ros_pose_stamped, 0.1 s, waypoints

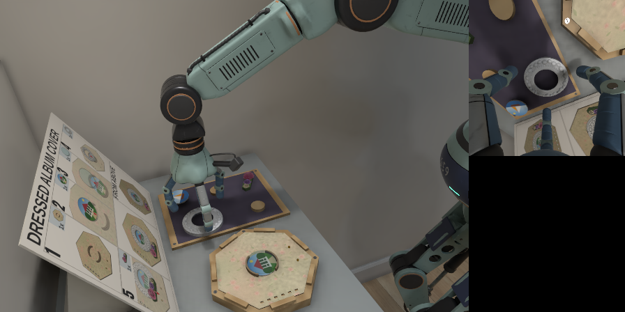R 642 135 52, 0 -1 -100, 60 80 -1, 104, tips 0 -60 147, 52 30 147, -52 30 147. Base. Camera 481 736 539, 11 -85 -51, -99 -7 -9
pose: {position: {x: 0.6416, y: 0.1351, z: 0.0520}, orientation: {x: 0.317, y: 0.949, z: -0.004, w: 0.002}}
gripper: {position: 0.1039}
thumb: {thumb_x: 0.0000, thumb_y: -0.0601, thumb_z: 0.1468}
index: {index_x: 0.0522, index_y: 0.0301, index_z: 0.1465}
middle: {middle_x: -0.0515, middle_y: 0.0297, middle_z: 0.1466}
base: {forward: 0.0000, left: 0.0000, turn_left: 0.000}

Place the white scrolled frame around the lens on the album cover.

pose: {position: {x: 0.6418, y: 0.1335, z: 0.0390}, orientation: {x: 0.317, y: 0.948, z: -0.004, w: 0.002}}
gripper: {position: 0.0991}
thumb: {thumb_x: 0.0000, thumb_y: -0.0561, thumb_z: 0.1468}
index: {index_x: 0.0487, index_y: 0.0276, index_z: 0.1465}
middle: {middle_x: -0.0480, middle_y: 0.0277, middle_z: 0.1466}
base: {forward: -0.0001, left: 0.0000, turn_left: 0.000}
